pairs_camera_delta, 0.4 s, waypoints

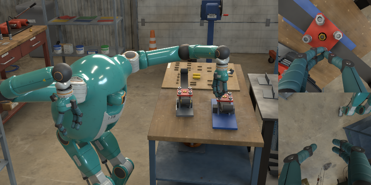R -269 142 1295, 3 91 41, 54 -37 76, 40, tips 0 -29 145, 12 28 146, -12 28 146. L 428 12 1764, 4 91 41, 45 35 -82, 0, tips 0 6 144, 12 -9 147, -12 -8 147. Base. Camera 886, -4 -91 -41

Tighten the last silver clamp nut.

R: position x=+1 y=+1 z=+0 rotation rx=-0.2 ry=+0.2 rz=-0.2 grip=+1 thumb thumb_x=+0 thumb_y=+0 thumb_z=+0 index index_x=+0 index_y=+0 index_z=+1 middle middle_x=+0 middle_y=+0 middle_z=+0 | L: position x=+1 y=+5 z=+3 rotation rx=+0.3 ry=+2.9 rz=+1.3 thumb thumb_x=+0 thumb_y=-23 thumb_z=-14 index index_x=+0 index_y=+23 index_z=-12 middle middle_x=+0 middle_y=+22 middle_z=-11 | base forward=+0 left=+0 turn_left=+0.0
